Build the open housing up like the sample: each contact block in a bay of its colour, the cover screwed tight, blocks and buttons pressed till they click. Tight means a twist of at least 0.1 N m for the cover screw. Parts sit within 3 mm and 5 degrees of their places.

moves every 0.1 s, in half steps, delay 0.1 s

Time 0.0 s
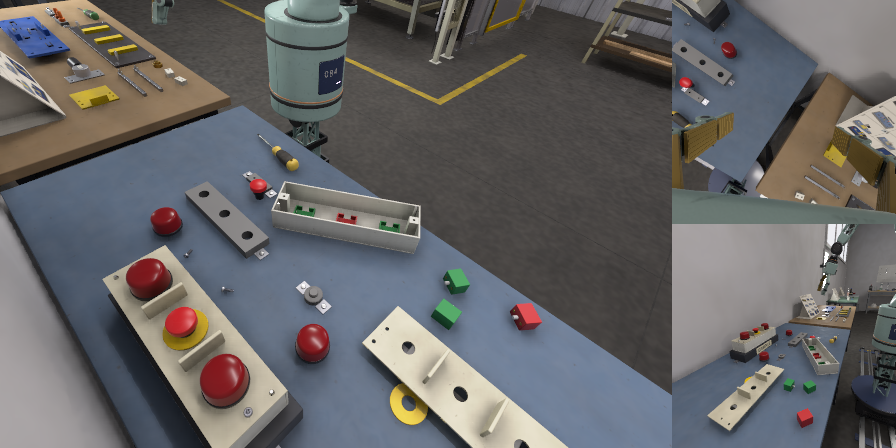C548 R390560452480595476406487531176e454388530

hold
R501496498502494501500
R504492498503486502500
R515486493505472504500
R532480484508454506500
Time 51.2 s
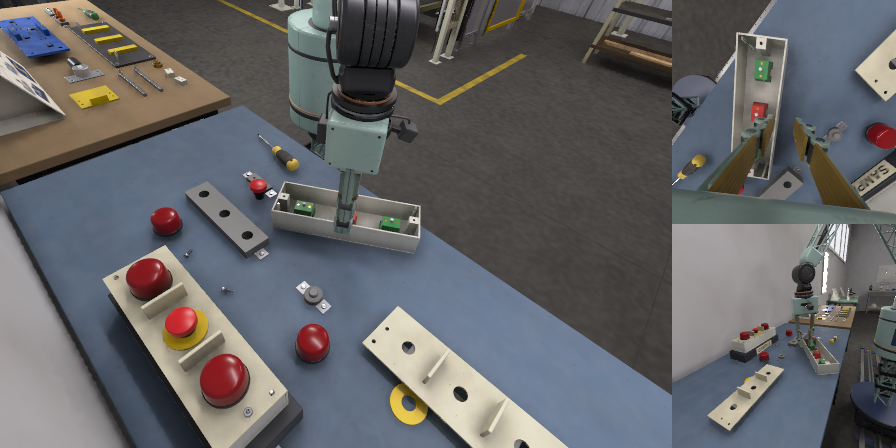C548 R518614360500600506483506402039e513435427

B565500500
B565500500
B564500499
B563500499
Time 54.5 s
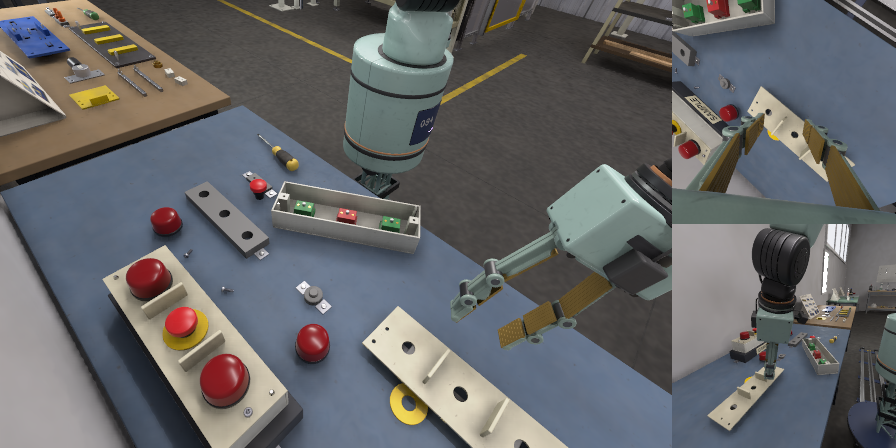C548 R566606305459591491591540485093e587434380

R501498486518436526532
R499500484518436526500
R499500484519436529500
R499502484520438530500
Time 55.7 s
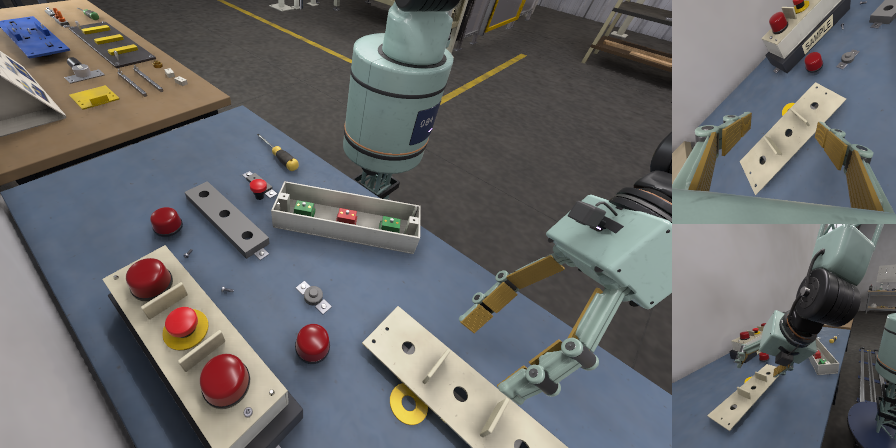C548 R566610294441571461490542590124e600443376

R497518488524444532500
R498520489525444533500
R499524492526444532500
R499526492524450528500
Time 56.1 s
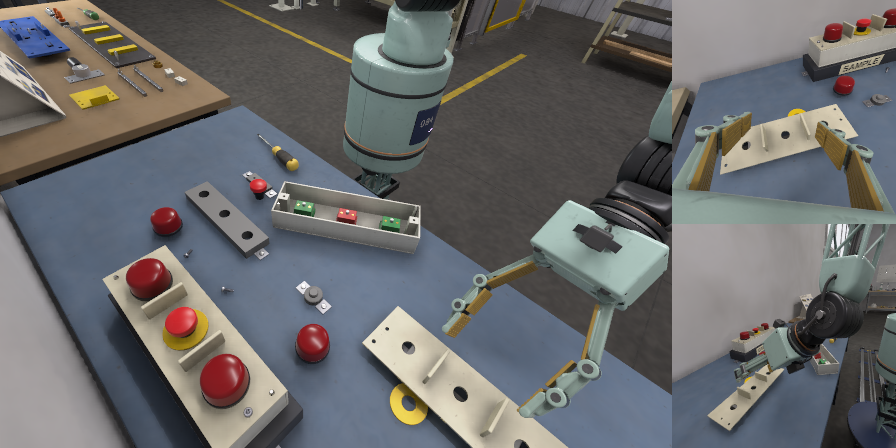C548 R566614292444566450445515582124e601447372

R498524496518460523500
R500520497511476515500
R500514497505488506500
R498508499
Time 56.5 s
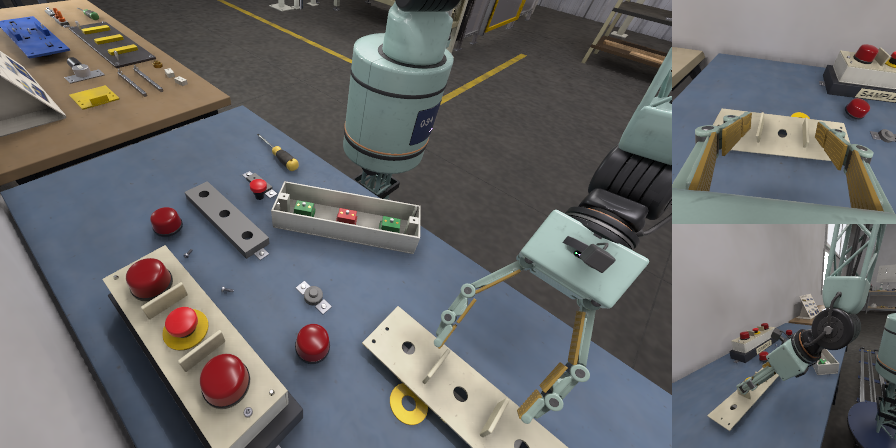C548 R565618291447564445428499569124e600451370

hold
hold
hold
R500510500
R500520503
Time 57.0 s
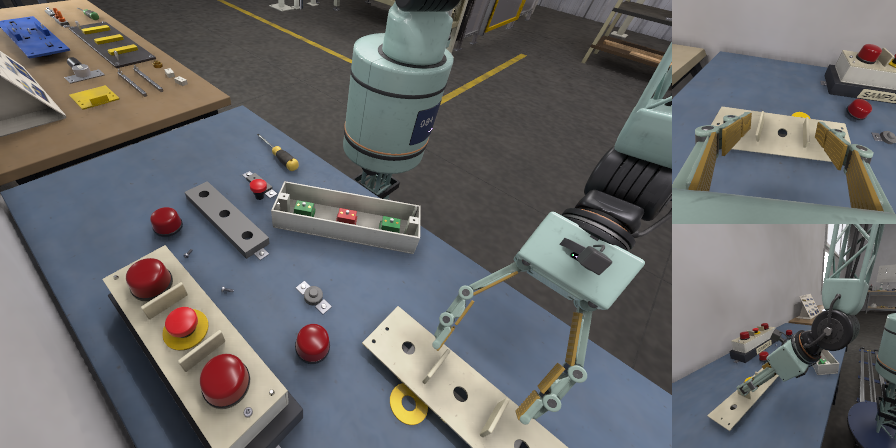C548 R565619291447565445428500569124e600451369

R498526499497500500500
R495524496
R494520495
R494512495
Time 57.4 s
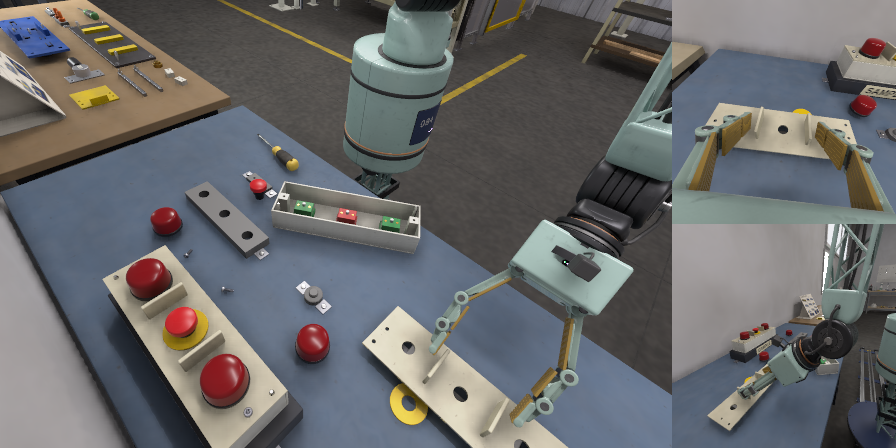C548 R564624291447564445428500569124e601456366

R498504496500500500500
hold
R500500500
R499500502500500500470
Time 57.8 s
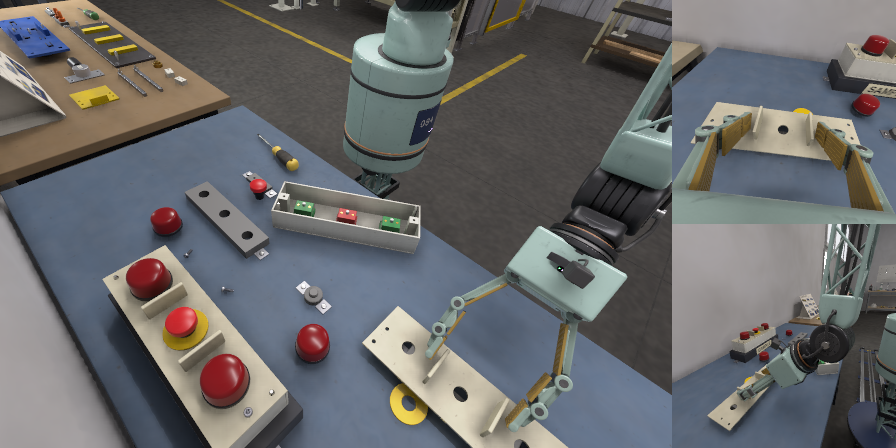C548 R564625290447564445428500570124e601457366

hold
R500500500
hold
hold
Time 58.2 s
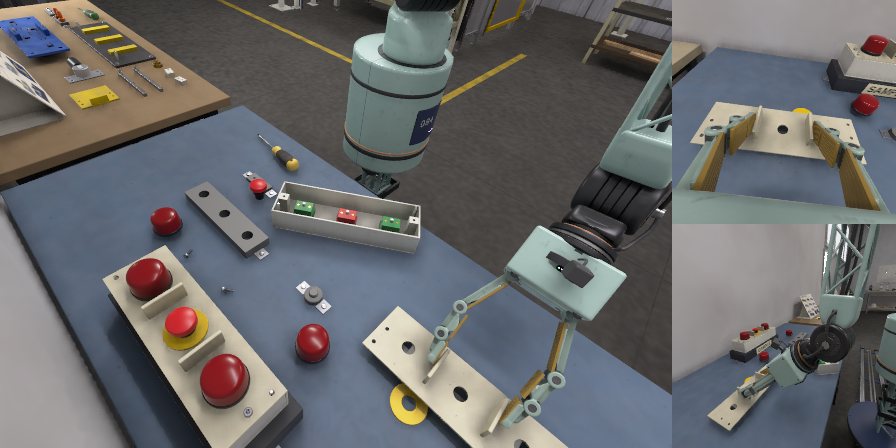C548 R564625290447564445428500570106e600457366

hold
hold
hold
R500490500500504500500
R499478502500508500500
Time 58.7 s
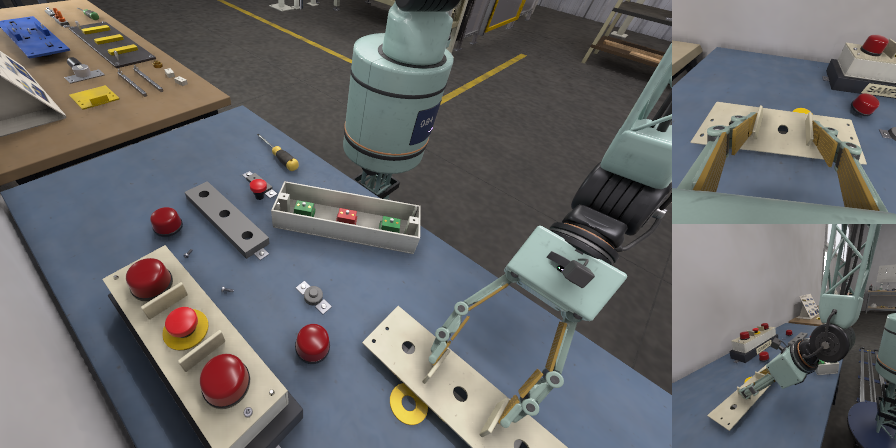C548 R564625290446564445428500570105e601456366

R494466508500522500500
R490460517500536500500
R484460533499548502500
R476462547499552502500
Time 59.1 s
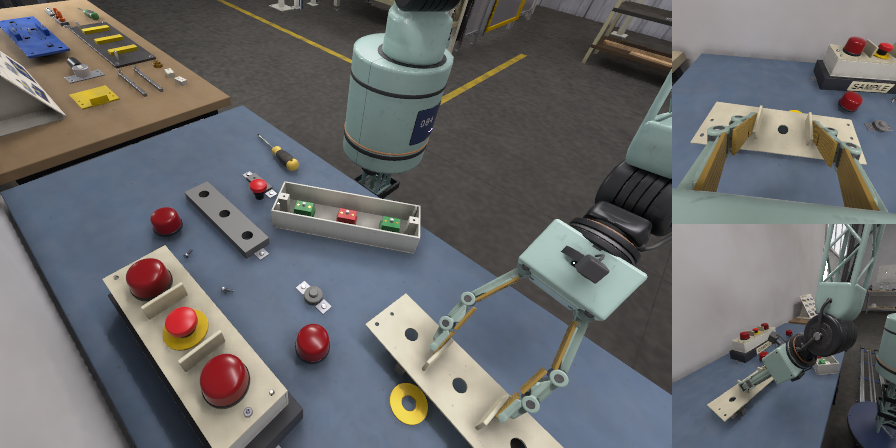C548 R562618293437565457444500583105e603453369

R466464560499556502500
R459464574499562502500
R454466583500564503500
R450470589500566503500
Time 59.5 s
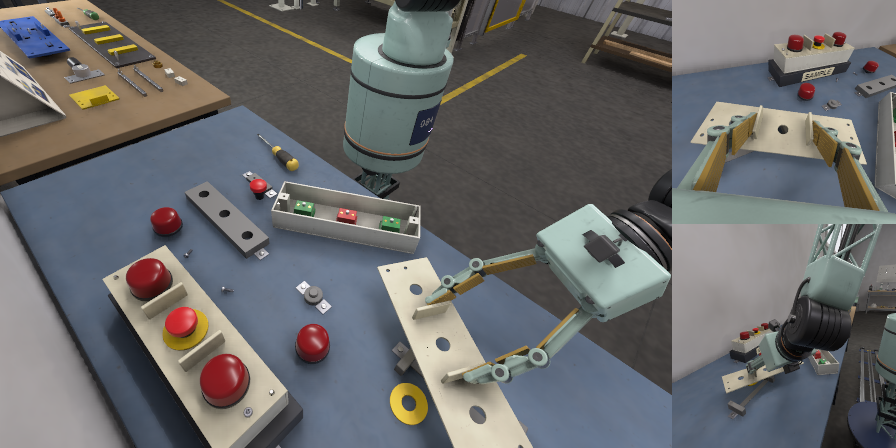C548 R556612305426565483479501598105e602451370

R448474596502566501500
R445478599503566502500
R447480600503566502500
R446484602503568502500
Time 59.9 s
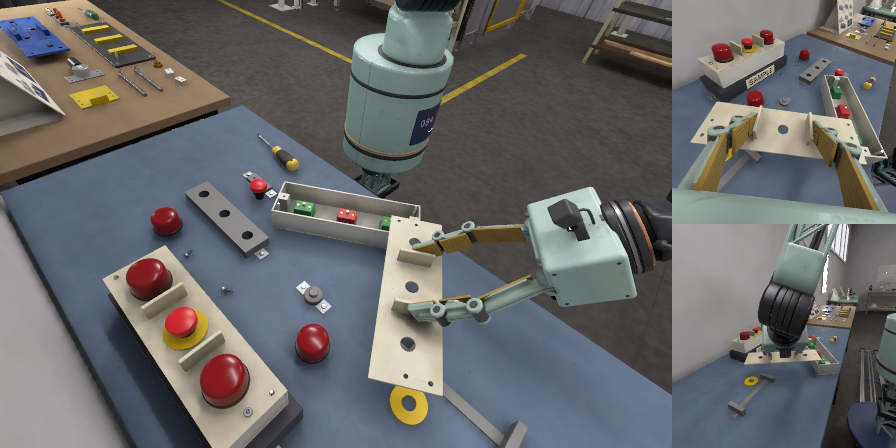C548 R545606325427565519526501596105e593450368

R444488600502568501500
R444492598502568501500
R447494597504568501500
R449498594504566501500
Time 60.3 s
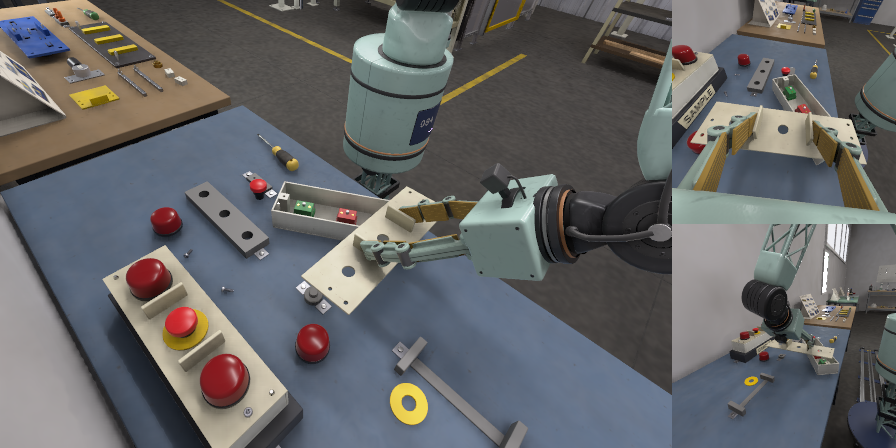C548 R532604349448565555574501567105e568449365

R451506588503566500500
R454510583503566500500
R459516574503566500500
R466524564503566500500
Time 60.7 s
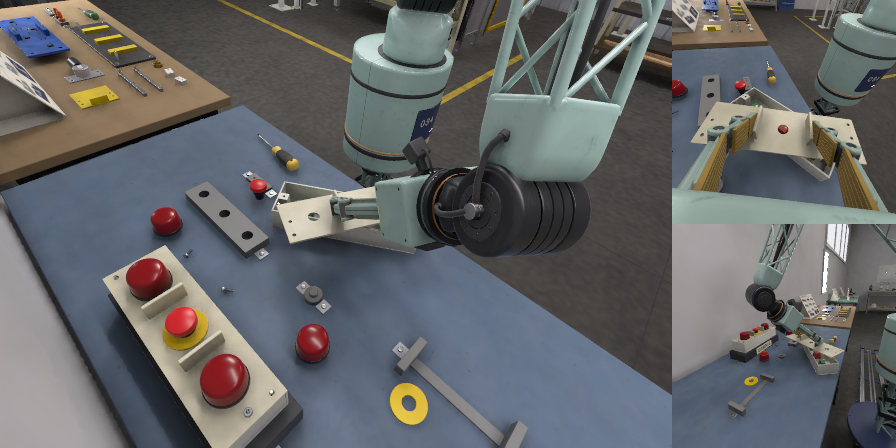C548 R524605365477565572595501530105e549449366

R476530547503558500500
R486530527501546498500
R493524512500528500500
R496518505
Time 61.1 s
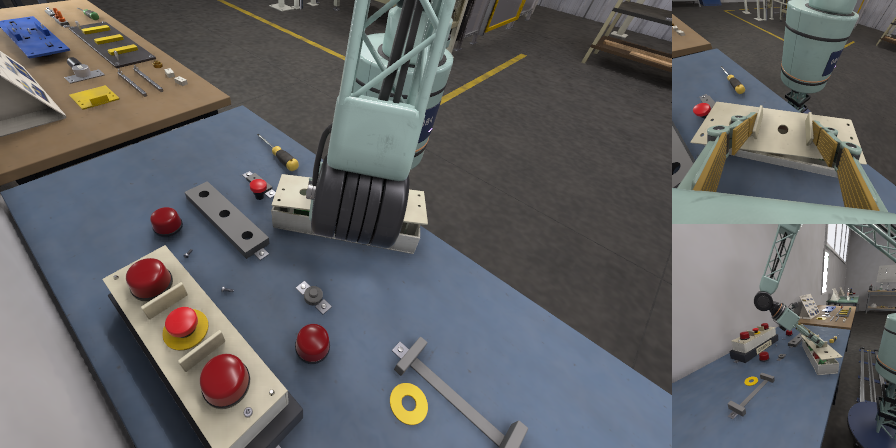C548 R518612376512564576599500485105e523455367

hold
R500500500500500503500
hold
R500500500500500500500
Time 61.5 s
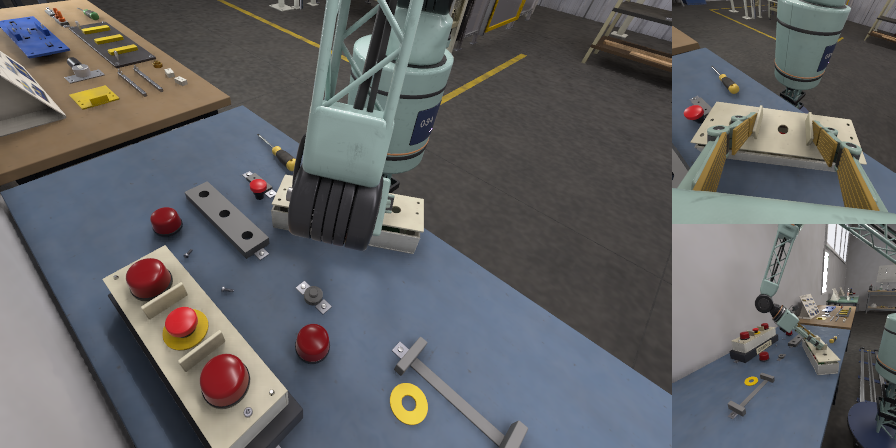C548 R518614376513564575598501482105e523455366

hold
R500498500
hold
hold
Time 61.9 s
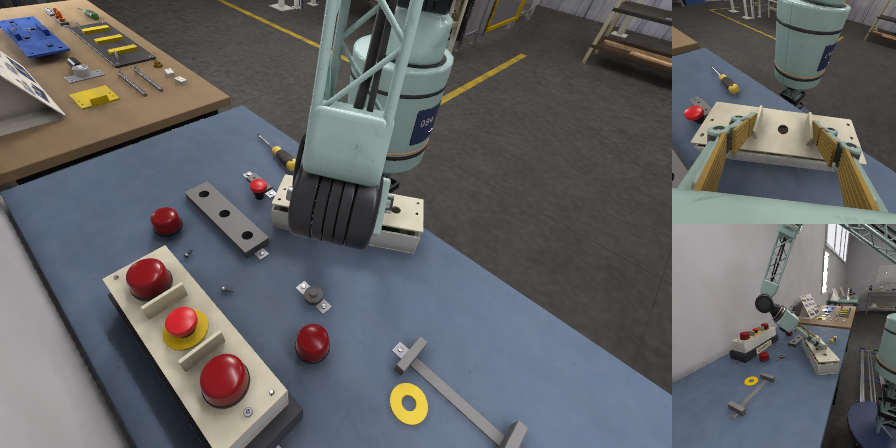C548 R518614376513564575598500483105e523456366

hold
R498498499
R498500499
R497500498
R498502496501500498500
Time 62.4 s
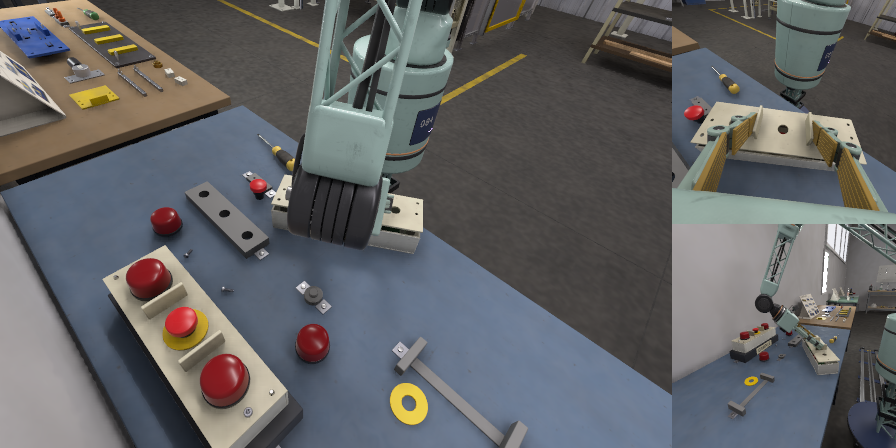C548 R518614376513564575598500483105e523456366

R498504496
R498508499
R500510500
R500510500
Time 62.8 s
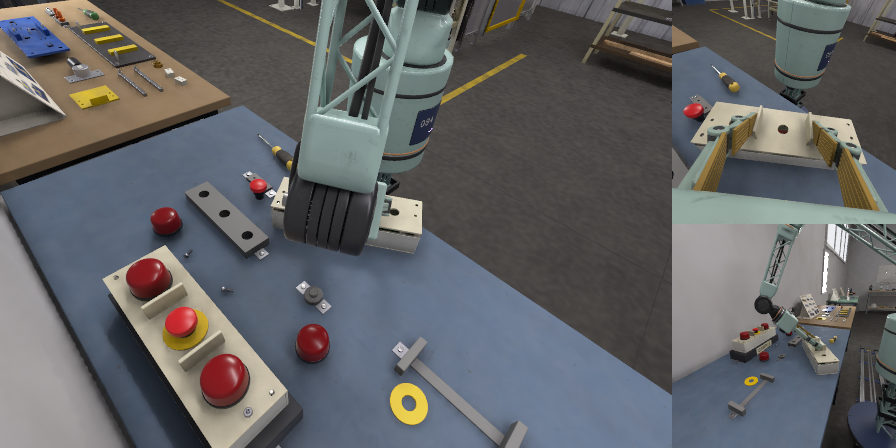C548 R517616375514564576598500483105e522458365

R500508500
R500506500
R500504500
hold
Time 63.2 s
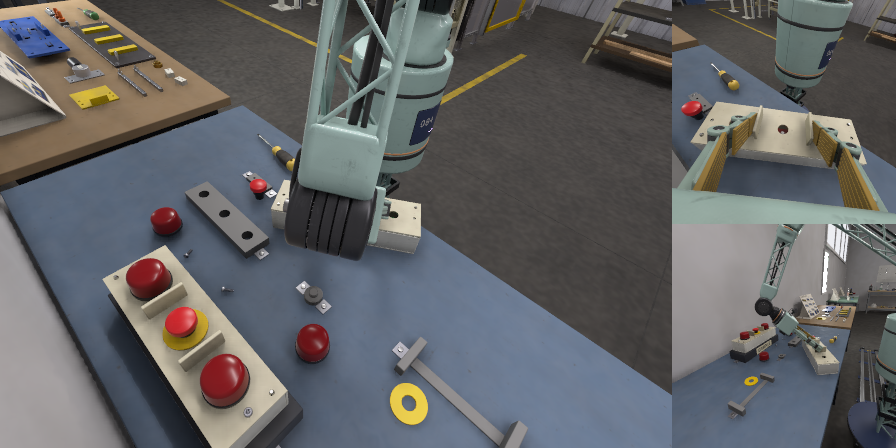C548 R517618375513564576599500483105e522459364

hold
R500502500500500500515
hold
hold
hold
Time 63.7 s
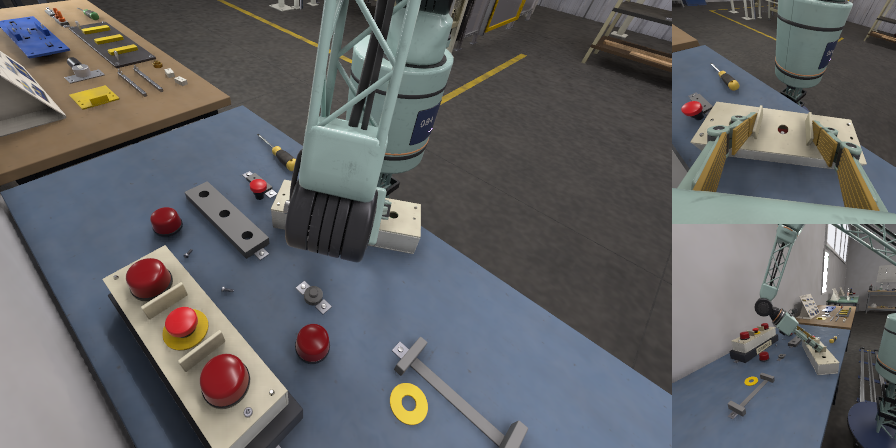C548 R517618375513564576599500483110e522459364

hold
hold
hold
R500494500
R500488500
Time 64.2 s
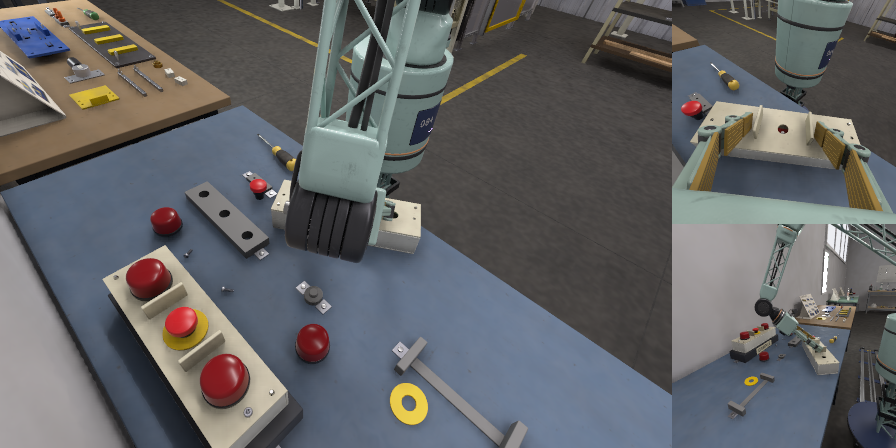C548 R517618375513564576598500483121e522459364

R500470500498502503500
R498450499497508508500
R490446497493522520500
R478456494488536536500
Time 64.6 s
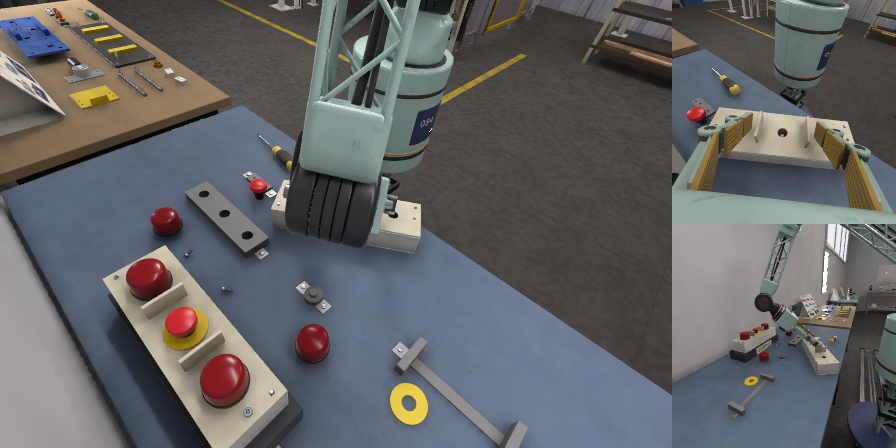C548 R517611375513565575598503480121e523453368

R464466488487548542500
R456472483485554544500
R443480480485556541500
R439486478486556539460
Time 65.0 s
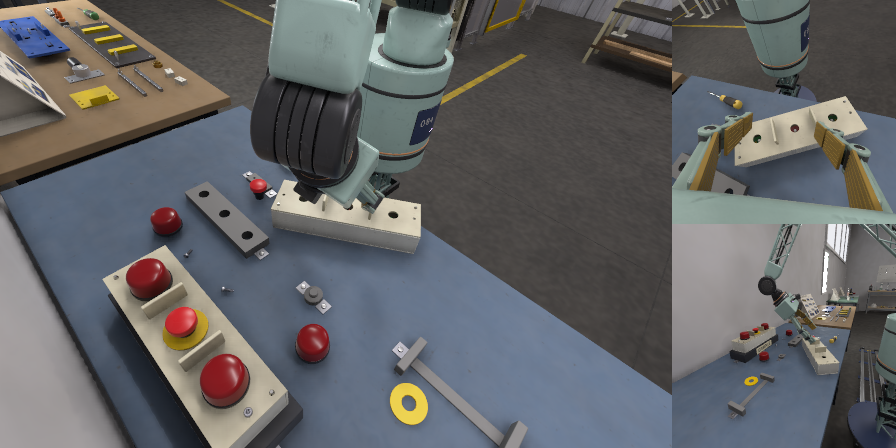C548 R510603373515576563581527448121e519439380

R435490477487558538460
R432494475486560537460
R430496477487560535460
R426502476488560533460
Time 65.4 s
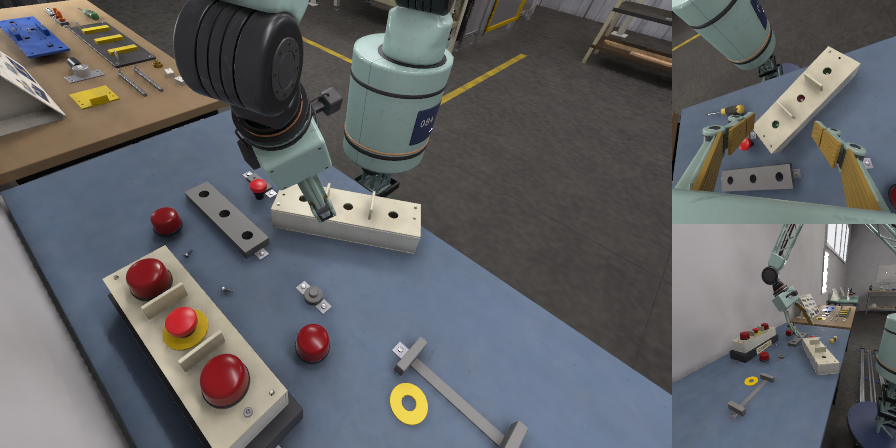C548 R494601367517587546533539414099e509431392

R424506472488560531460
R423506473488562531460
R421510472488564531462
R423514473487564528500
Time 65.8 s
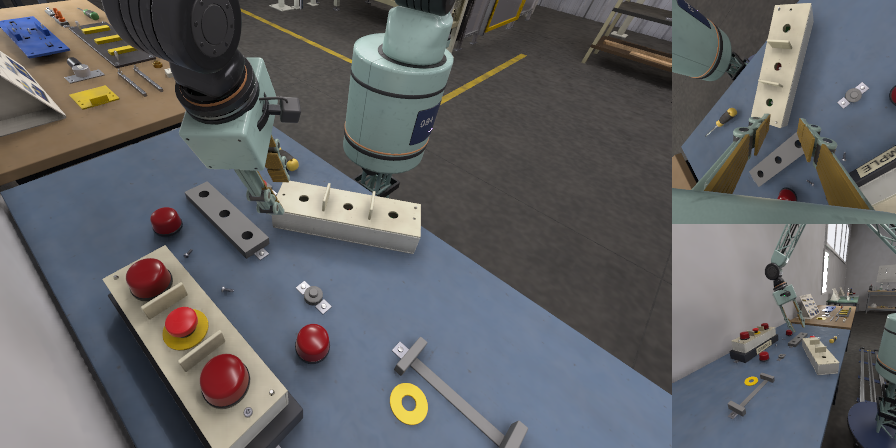C548 R479602362516593533487535407049e502430397

R423518473488566526500
R423522473490566525500
R424526472489566522500
R423530473487566521500
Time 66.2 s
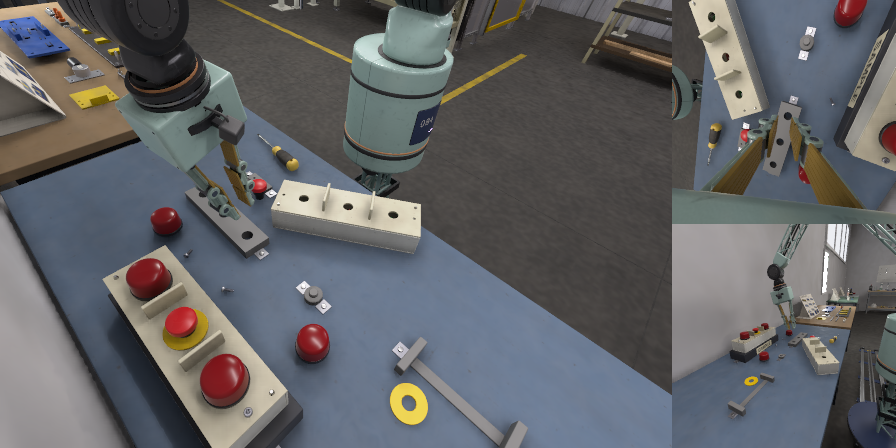C548 R462606357512597520438523425025e494431401

R424536475487568521500
R430544477489568519500
R438550477488568516500
R444558479489568515500
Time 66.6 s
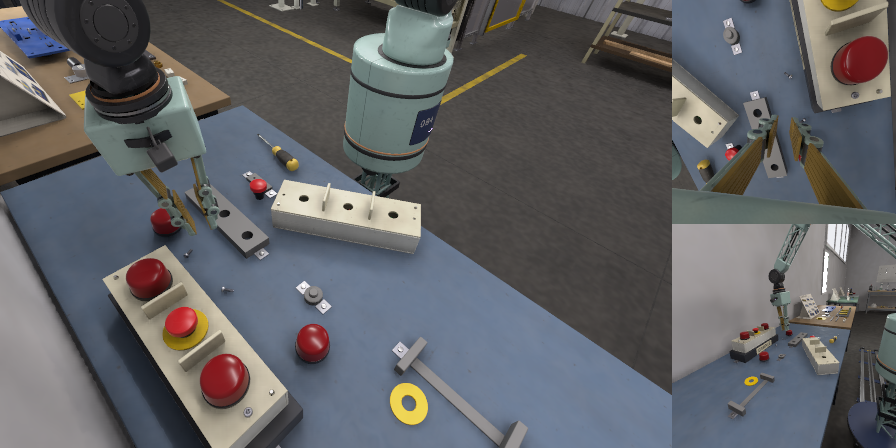C548 R444614351506600508404508472025e483438401

R456564485491564513500
R473566490491556509500
R486552495492538507500
R495536496496518505500
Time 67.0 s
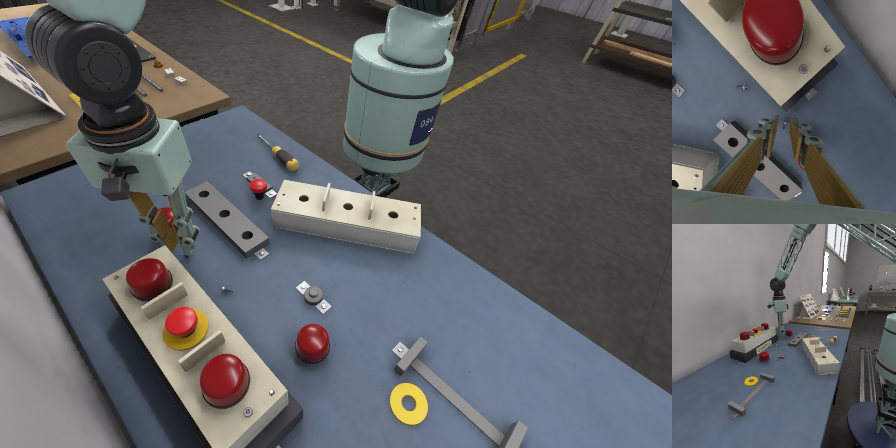C548 R436628348502600501402502517025e477446398

R503516500498506503500
hold
hold
hold
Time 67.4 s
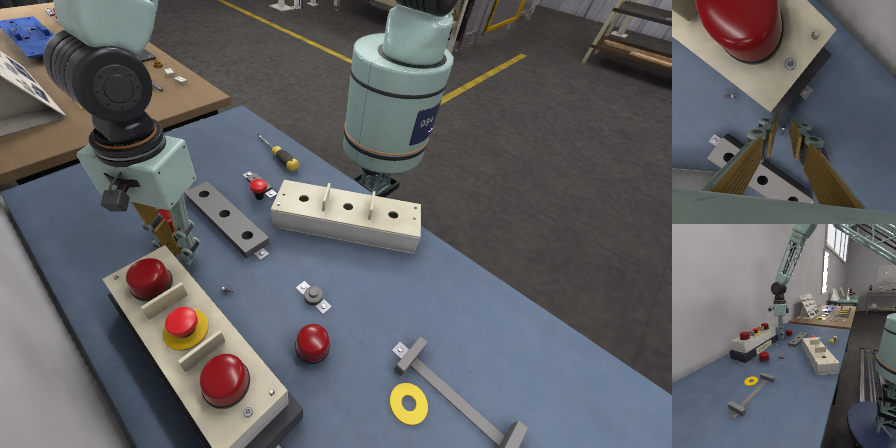C548 R436631348500600500403500522025e477447397

hold
R498504499
R498508499500502500500
R498512499
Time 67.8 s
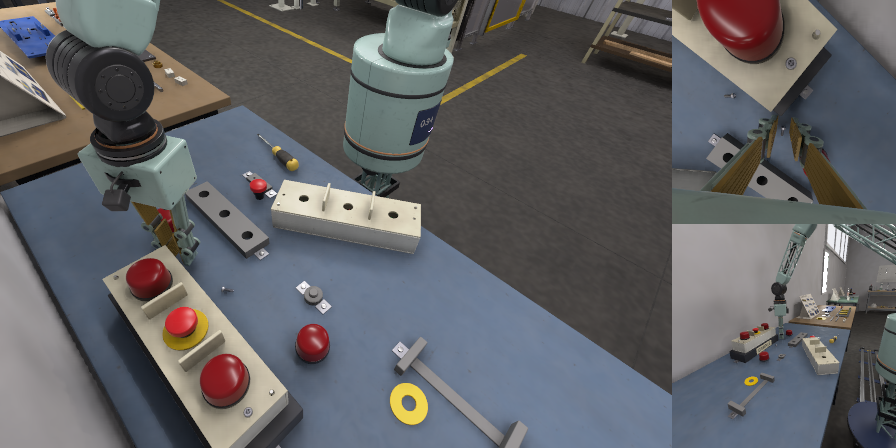C548 R435632347500600500403500523025e476448397

R497514500500502500500
R497512500500502500500
R500510500500502500500
hold
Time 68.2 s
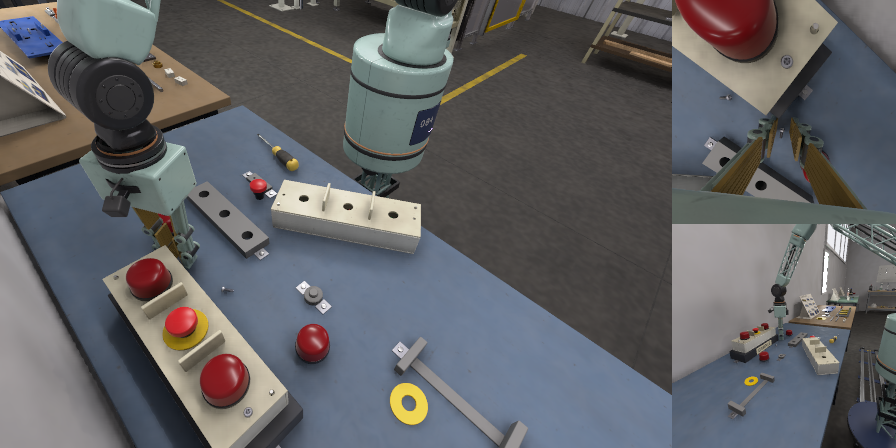C548 R435634347500600500403500524025e476449396

hold
hold
R500500500500500500475
hold
hold
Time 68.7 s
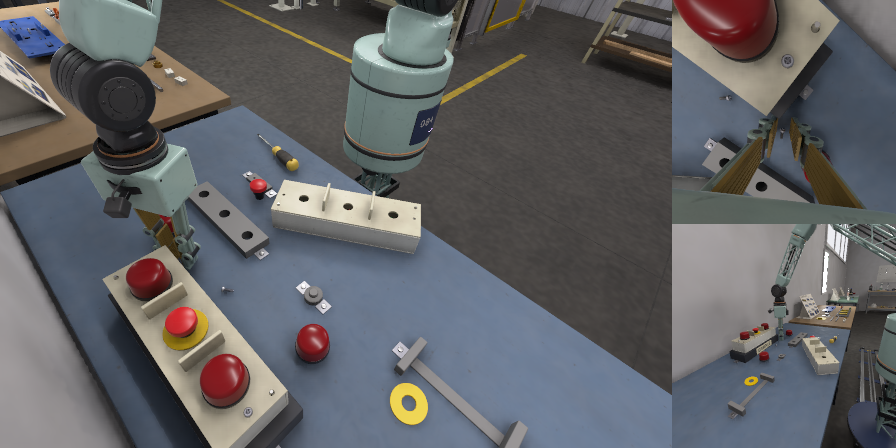C548 R435634347500600500403500524021e476450396

hold
hold
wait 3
R500490500
R500476500
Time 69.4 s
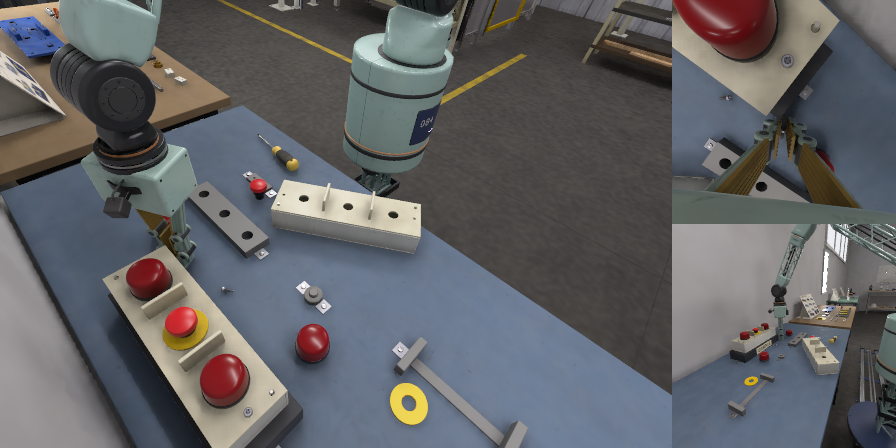C548 R435634347500600500403500524009e475450396

R500456500
R500442500
R502432501501494496500
R504432505499486492500
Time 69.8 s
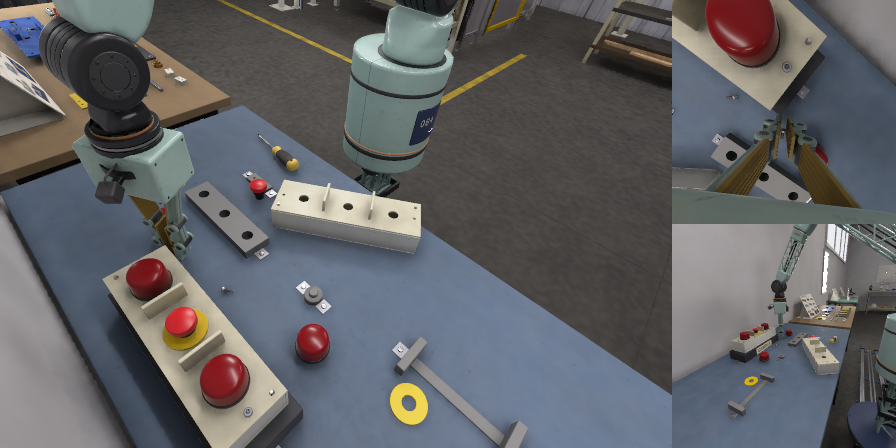C548 R435626347500600499403500524009e478444399

R512442514496474485500
R524452522493464475500
R533462529490462470500
R538468535486462468500
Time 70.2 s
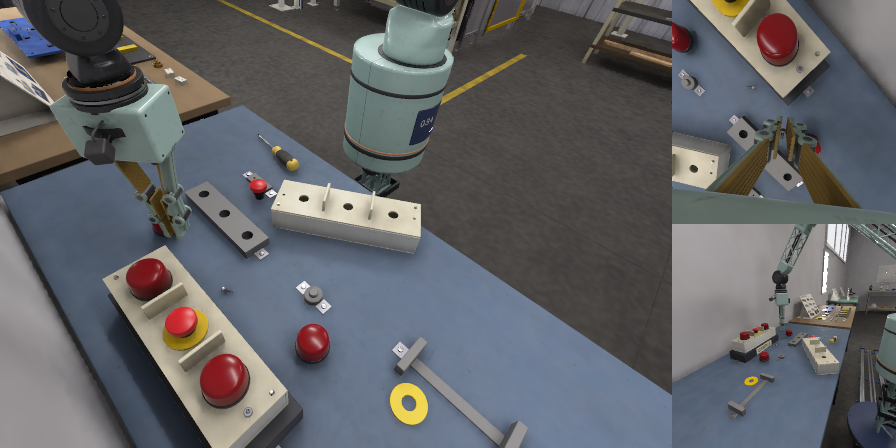C548 R439612351511599497401511502009e478435409

R545472540482462467500
R549476545479464465500
R552482548474466464500
R552486548469468465500
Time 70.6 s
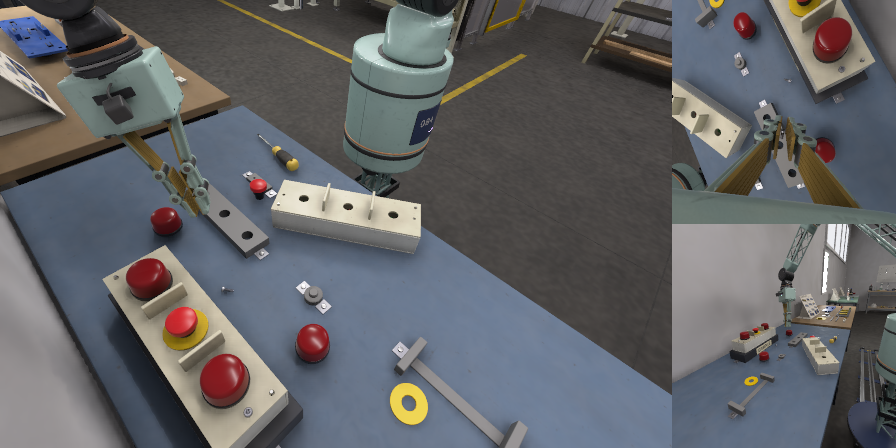C548 R448606359530595491407527477009e474432416

R552490550464472464500
R552494550460476463500
R552498550456482465500
R552500548454486469500
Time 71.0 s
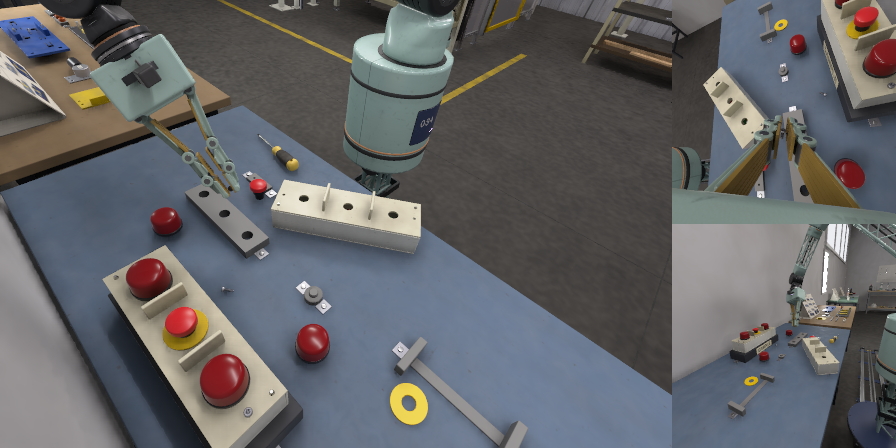C548 R459603369553581477422537449009e464434426

R550504547450492471500
R550508547448498472500
R544512545448506477500
R541516539448512480500
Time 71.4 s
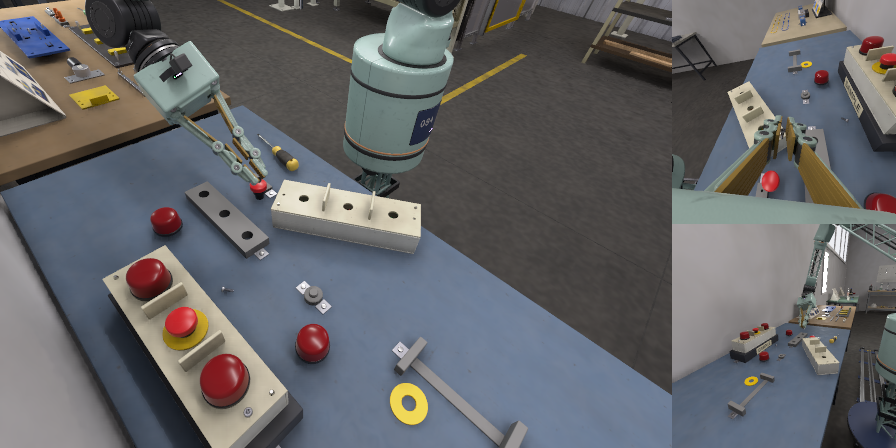C548 R471604380569554452432526432009e443448439

R535522533450516483500
R529528528454520489500
R522534524459524495500
R512536514468522499500
